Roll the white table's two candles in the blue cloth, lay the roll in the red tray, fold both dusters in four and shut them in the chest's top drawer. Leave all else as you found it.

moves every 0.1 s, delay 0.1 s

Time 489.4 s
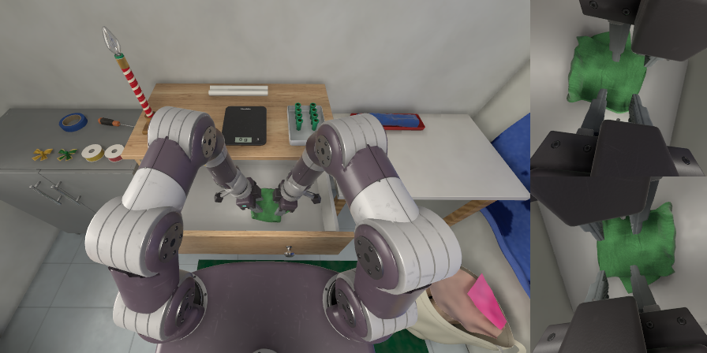C555 R510684339475597507501493600035e532566308 L493684340536593505499506400036e465566313 E500555

R500504489498500501500 L498504490
L499502498499500501500
R500501500
hold
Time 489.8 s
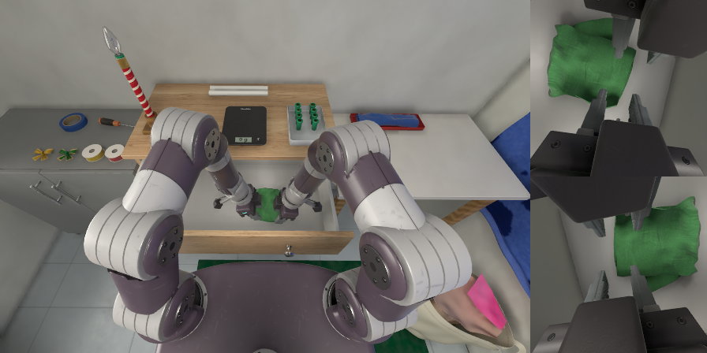C555 R510685334474596504501496600035e533567306 L492685336532595503499503400036e467566312 E500555

hold
hold
R500508500501500499500e497502506 L499507500502500500504
R500514501503500499500e497508505 L498514502503500500508e499505498
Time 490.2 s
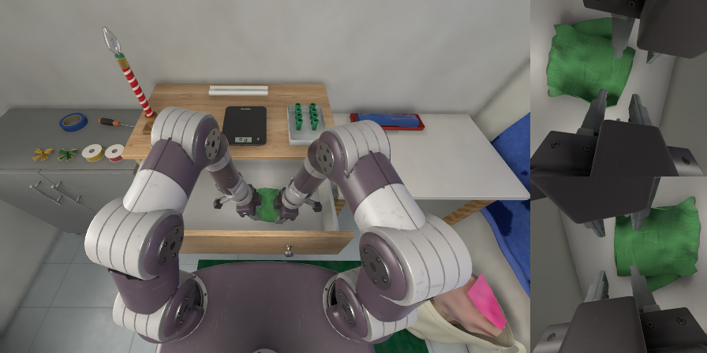C555 R510686335474597504501496600035e532567307 L492686336532595504499505400039e467566312 E500555

R500517500504500499500 L497517502503500500500
R501515500504500499500 L497516502503500500500
R501512500 L498512500
R501510500 L499510499
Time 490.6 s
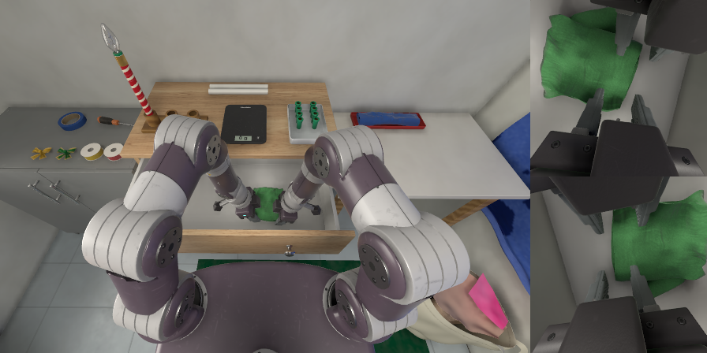C555 R511691335475597509501491600035e532571306 L491690337532594507499508400044e467571313 E500555

R500508500 L500508500501500500500
R500507499 L500507500
L500504499
R500502499
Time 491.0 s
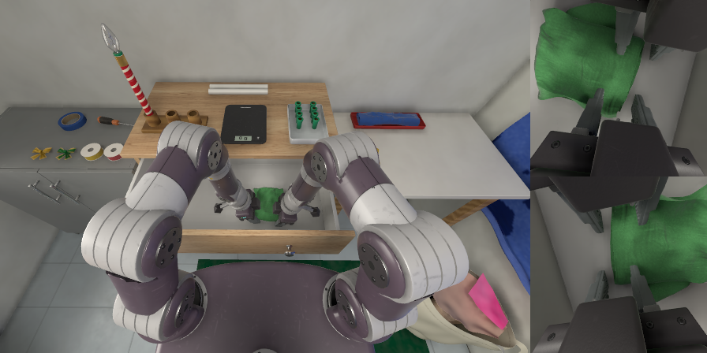C555 R511693335476597509501491600035e532573306 L491693337533594508499509400044e467573312 E500555

L500501499
hold
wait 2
R500502499 L500502499
R500503499500500500495 L500503499500500500493
